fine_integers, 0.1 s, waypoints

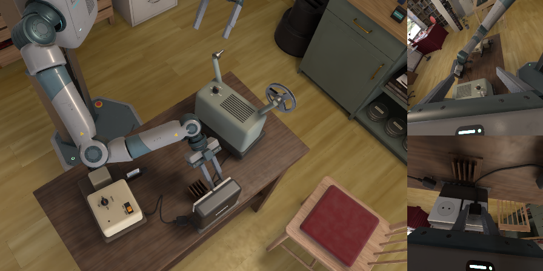R 770 -422 125, 54 -41 -73, 61 79 1, 35. L 615 -1 467, -15 -79 -60, -85 41 -33, 128. Camera 756 -965 1429, -6 49 -87, 97 24 7
76955,-42165,12541,7840,22826,-2949,3507,61472,-131,46663,11060,-21355,9451,12800

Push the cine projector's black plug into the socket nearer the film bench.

76751,-42001,12331,7721,22941,-2879,0,61423,-71,46648,11042,-21361,9461,12800
